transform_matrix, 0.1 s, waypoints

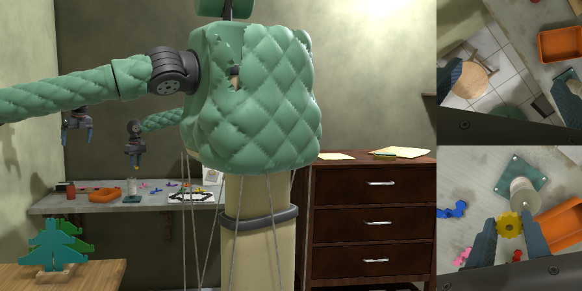R 744 128 179, 3 1 -100, -31 95 0, 30. L 708 420 339, 29 8 -95, 27 -96 0, 108. Base. Camera -979 719 553, 83 -54 -15, -54 -84 0
right matrix: -0.952 -0.306 0.031 0.744 -0.306 0.952 0.006 0.128 -0.031 -0.003 -0.999 0.179; gripper: 0.030
left matrix: 0.920 0.269 0.286 0.708 0.256 -0.963 0.080 0.420 0.297 0.000 -0.955 0.339; gripper: 0.108
base: 0.000 0.000 0.000

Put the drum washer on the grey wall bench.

right matrix: -0.948 -0.305 0.091 0.750 -0.305 0.952 0.019 0.081 -0.092 -0.010 -0.996 0.186; gripper: 0.022
left matrix: 0.920 0.268 0.287 0.709 0.256 -0.963 0.081 0.398 0.298 -0.002 -0.955 0.326; gripper: 0.068
